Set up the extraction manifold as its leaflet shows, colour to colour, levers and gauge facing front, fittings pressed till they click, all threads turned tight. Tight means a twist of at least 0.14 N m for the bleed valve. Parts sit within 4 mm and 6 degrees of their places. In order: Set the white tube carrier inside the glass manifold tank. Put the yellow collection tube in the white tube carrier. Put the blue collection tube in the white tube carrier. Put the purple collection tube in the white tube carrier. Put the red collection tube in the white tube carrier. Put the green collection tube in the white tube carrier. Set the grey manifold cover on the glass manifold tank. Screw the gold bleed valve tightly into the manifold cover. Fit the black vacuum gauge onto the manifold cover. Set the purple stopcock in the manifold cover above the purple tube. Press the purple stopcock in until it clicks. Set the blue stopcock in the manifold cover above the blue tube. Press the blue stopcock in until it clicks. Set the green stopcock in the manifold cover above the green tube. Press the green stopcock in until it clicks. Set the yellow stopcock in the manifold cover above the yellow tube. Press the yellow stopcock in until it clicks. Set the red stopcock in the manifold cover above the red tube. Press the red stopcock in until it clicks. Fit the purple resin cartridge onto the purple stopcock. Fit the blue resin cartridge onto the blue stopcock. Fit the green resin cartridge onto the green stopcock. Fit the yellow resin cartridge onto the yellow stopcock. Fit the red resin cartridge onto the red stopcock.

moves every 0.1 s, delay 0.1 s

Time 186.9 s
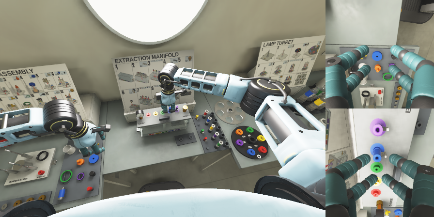C554 R504632344499600499524499403027t519478630i519522631m481512629r481487629e571566306 L432623293500600500520500402032t519524631i519476631m481476631r481523631e373546250 E495555

Rm500506502
hold
hold
hold
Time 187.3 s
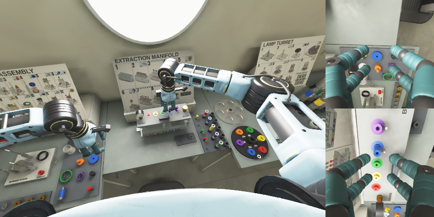C554 R504628344499600499524499403027t519478631i519522631m481521631r481479631e571565307 L432623293500600500520500402032t519524631i519476631m481476631r481523631e373546250 E495555

R500500499t500505500i500496501m500495500r500504501
R500501500500501500500
R500502500501502500500t500506500i500496500m500494500r500504500
R501503501501503500500t500506500i500494500m500495500r500506500
R501503501t500506500i500494500m500495500r500506500
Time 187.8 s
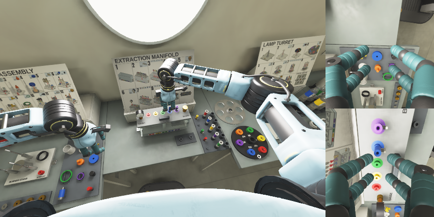C554 R504628344499600499523499403019t519483631i519519631m481517631r481482631e571565307 L432623293500600500520500402032t519524631i519476631m481476631r481523631e373546250 E495555

R501503501501502500500t500506500i500495500m500495500
R501503501501502499500t500506500i500494500m500495500r500506500
R501503501501503499500t500506500i500494500m500495500r500506500
R500506500t500505500i500494500m500495500r500506500
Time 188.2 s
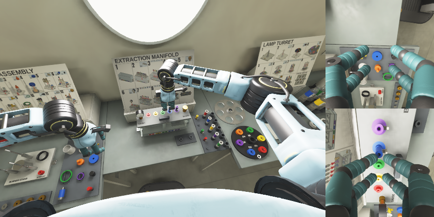C554 R504629345499600499521500402007t519490631i519513631m481512631r481487631e570565307 L432623293500600500520500402032t519524631i519476631m481476631r481523631e373546250 E495555

R500510499i500494500m500495500r500506500
R501514499t500505498i500493497m500493497r500507497
R501514499t500517491i500475486m500476486r500524486
R502514498t500529480i500460467m500460467r500539467
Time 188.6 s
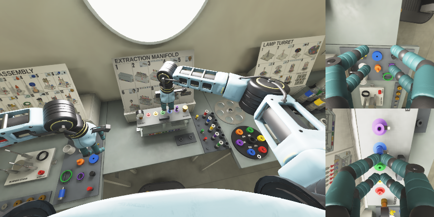C554 R504631346500600500518500402000t519495631i519508632m481507632r481494632e570566307 L432623293500600500520500402032t519524631i519476631m481476631r481523631e373546250 E495555

Rt500535471i500453451m500454451r500545451
Ri500454452m500455452r500545452
Rm500456453
hold
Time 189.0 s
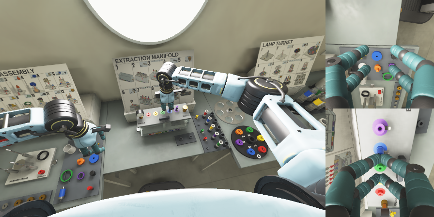C554 R504632347501600501518501402000t519496630i519507631m481504630r481496630e569566308 L432623294500600500520500402032t519524631i519476631m481476631r481523631e373546251 E495555

hold
R502502498t499531475i500457458m500459459r500541459
R503493498t499513490i500475482m500477483r500523483
R508485496t500490499i500504498m500507498r500493498
R516479493t500481501i500517501m500519501r500481501
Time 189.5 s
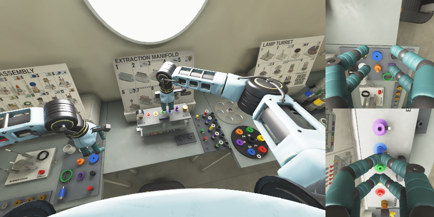C554 R504631346501600500518500402000t519495630i519507631m481505630r481495630e569566307 L432623294500600500520500402032t519524631i519476631m481476631r481523631e373546251 E495555

R532476487
R548482480i500514502
R561490476
R569498474499501500500
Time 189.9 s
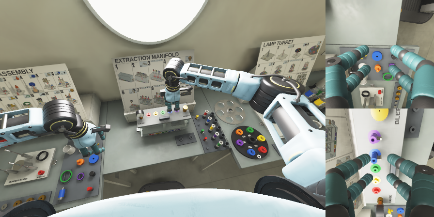C554 R512625343500600501518501402027t519477631i519521631m481521631r481479631e579563305 L433623293500600500520500402032t519524631i519476631m481476631r481523631e373546250 E495555

R572508473
R572517473
R567528474
R561539476e540501463
